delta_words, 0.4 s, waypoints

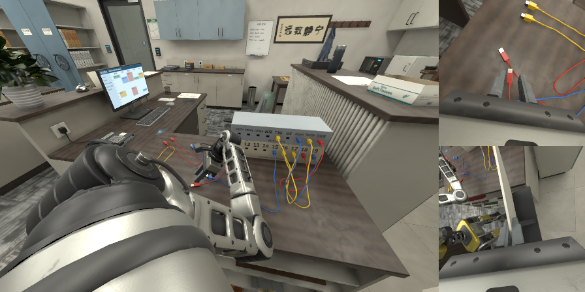R 523 172 -117, -30 82 50, 94 35 0, 4. L -88 439 413, -60 80 -6, -10 0 100, 28. Base. Head 55 35. Camera 501, 0 57 82, 100 0 0

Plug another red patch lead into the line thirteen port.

R up 2 tipaway 0 close 4 L down 12 tipaway 0
